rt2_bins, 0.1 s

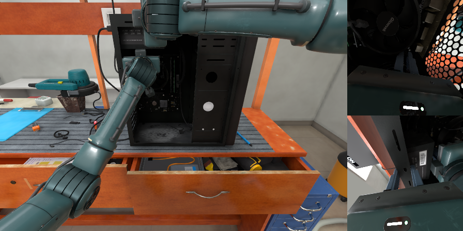R 630 73 1377, 96 29 0, 0 0 -100, 30. L 746 119 1256, 99 17 0, -17 99 0, 10. Base. Head 0 29. Camera 121 1 1360, 88 0 -48, 0 -100 0

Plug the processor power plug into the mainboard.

0 128 128 128 128 128 128 255 129 128 128 128 128 128 255 128 128 128 128 128
